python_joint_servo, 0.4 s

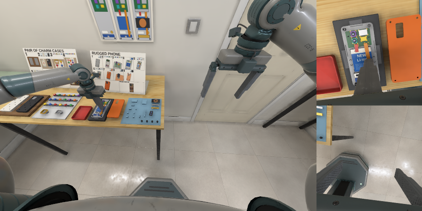R joints 91 46 -59 123 -71 115 -98, 467 -234 1088, 0 0 -100, 0 -100 0, 128. L joints 88 62 -98 104 -93 81 -138, 572 403 846, 0 0 -100, 0 -100 0, 0. Torso joints 658. Base. Camera 133 5 1381, 66 3 -75, 5 -100 0
right.servo_j([1.588, 0.801, -1.038, 2.148, -1.243, 2.010, -1.717])
right.gripper.move(0.128)
left.servo_j([1.536, 1.081, -1.704, 1.814, -1.630, 1.412, -2.405])
left.gripper.move(0.000)
torso.move(0.658)
base.move(0.000, 0.000, 0.000)

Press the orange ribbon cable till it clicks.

right.servo_j([1.587, 0.800, -1.039, 2.146, -1.244, 2.010, -1.718])
left.servo_j([1.512, 1.077, -1.710, 1.805, -1.646, 1.389, -2.406])
